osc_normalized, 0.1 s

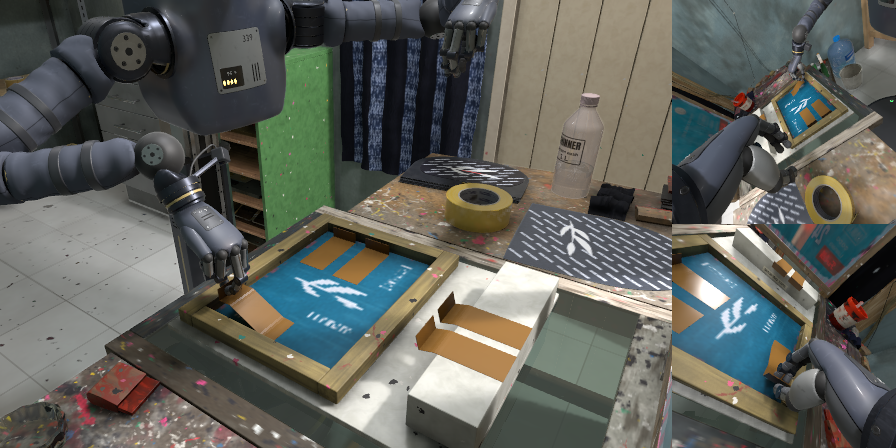R 410 -271 67, 0 -1 -100, 99 12 0, 4, tips 15 36 124, 24 54 125, 6 55 125, -10 43 56, -22 42 51. L 477 243 329, 0 0 -100, -13 99 0, 28, tips 15 -25 124, 24 -68 125, 6 -68 125, -10 -40 66, -21 -39 59. Base. Camera 999 -634 538, -61 63 -48, 72 69 -1

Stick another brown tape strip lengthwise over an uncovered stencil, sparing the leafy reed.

[0.054, 0.007, 0.010, 0.000, 0.000, 0.000, 0.40, 0.000, 0.012, 0.000, 0.001, 0.022, 0.000, 0.000, 0.000, 0.000, 0.000, -0.006, 0.000, -0.006, 0.006, 0.000, 0.000, 0.000, 0.000, 0.000, 0.000, 0.000, 0.41, 0.000, 0.000, 0.000, 0.000, 0.000, 0.000, 0.000, 0.000, 0.000, 0.000, 0.000, 0.000, 0.000, 0.000, 0.000, 0.000, 0.000, 0.000]
